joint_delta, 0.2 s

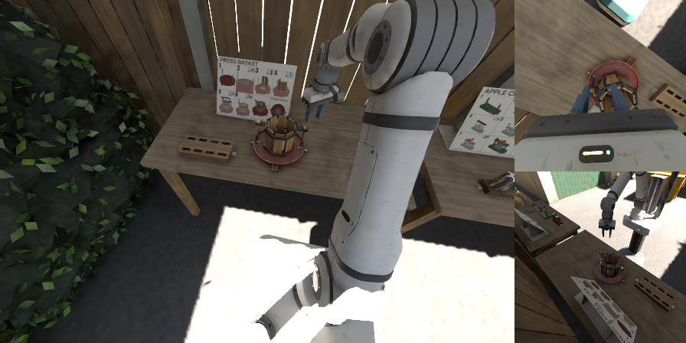R joints -9 28 94 0 57 151, 610 87 281, 1 0 -100, -61 79 0, 38. Torso joints 565. Base. Camera -7 166 784, 54 12 -83, 22 -98 0

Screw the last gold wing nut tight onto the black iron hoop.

done
